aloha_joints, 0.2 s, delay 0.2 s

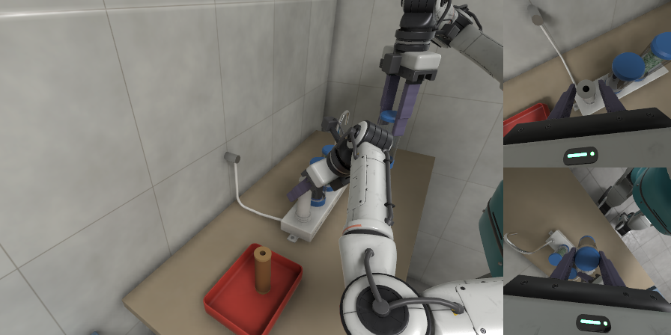R joints 119 36 -85 109 -60 103 -136, 360 -126 286, 0 0 -100, -55 84 0, 54. L joints 68 23 -69 109 45 -84 -130, 528 -10 115, 53 -28 -80, -47 -88 0, 56. Torso joints 298. Base. Camera 372 557 549, 40 -75 -53, -89 -46 -2
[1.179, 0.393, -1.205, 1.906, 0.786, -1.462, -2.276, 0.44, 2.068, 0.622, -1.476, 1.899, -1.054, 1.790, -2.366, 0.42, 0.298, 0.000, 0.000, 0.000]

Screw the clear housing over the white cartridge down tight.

[1.214, 0.431, -1.129, 2.033, 0.861, -1.579, -2.245, 0.44, 2.059, 0.589, -1.481, 1.856, -1.070, 1.791, -2.379, 0.35, 0.299, 0.000, 0.000, 0.000]
